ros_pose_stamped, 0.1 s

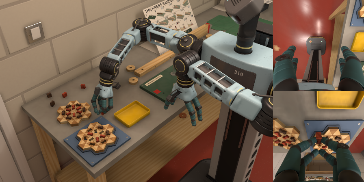R 459 -425 96, 35 0 -94, 0 100 0, 6, tips 19 -10 130, 19 12 131, -19 8 130, -19 -6 130. L 346 -51 244, 0 0 -100, 0 -100 0, 112, tips 19 66 131, 19 -66 131, -19 -66 131, -19 66 131. Base. Camera 1040 441 1001, -54 -58 -61, -71 70 -3
right_pose: {position: {x: 0.4589, y: -0.4248, z: 0.0957}, orientation: {x: -0.001, y: 0.984, z: 0.002, w: 0.179}}
right_gripper: {position: 0.0056}
right_thumb: {thumb_x: 0.0186, thumb_y: -0.0100, thumb_z: 0.1305}
right_index: {index_x: 0.0186, index_y: 0.0118, index_z: 0.1306}
right_middle: {middle_x: -0.0186, middle_y: 0.0083, middle_z: 0.1296}
right_ring: {ring_x: -0.0186, ring_y: -0.0063, ring_z: 0.1297}
left_pose: {position: {x: 0.3457, y: -0.0511, z: 0.2444}, orientation: {x: -1.000, y: 0.000, z: 0.001, w: 0.001}}
left_gripper: {position: 0.1117}
left_thumb: {thumb_x: 0.0186, thumb_y: 0.0661, thumb_z: 0.1310}
left_index: {index_x: 0.0186, index_y: -0.0661, index_z: 0.1310}
left_middle: {middle_x: -0.0186, middle_y: -0.0661, middle_z: 0.1310}
left_ring: {ring_x: -0.0186, ring_y: 0.0662, ring_z: 0.1310}
base: {forward: 0.0000, left: 0.0000, turn_left: 0.000}

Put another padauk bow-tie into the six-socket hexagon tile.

right_pose: {position: {x: 0.5020, y: -0.3867, z: 0.0897}, orientation: {x: -0.001, y: 0.983, z: 0.000, w: 0.184}}
right_gripper: {position: 0.0000}
right_thumb: {thumb_x: 0.0186, thumb_y: -0.0073, thumb_z: 0.1295}
right_index: {index_x: 0.0186, index_y: 0.0079, index_z: 0.1288}
right_middle: {middle_x: -0.0186, middle_y: 0.0071, middle_z: 0.1291}
right_ring: {ring_x: -0.0186, ring_y: -0.0052, ring_z: 0.1293}
left_pose: {position: {x: 0.3455, y: -0.0509, z: 0.2445}, orientation: {x: -1.000, y: 0.000, z: 0.000, w: 0.001}}
base: {forward: -0.0001, left: 0.0000, turn_left: 0.000}
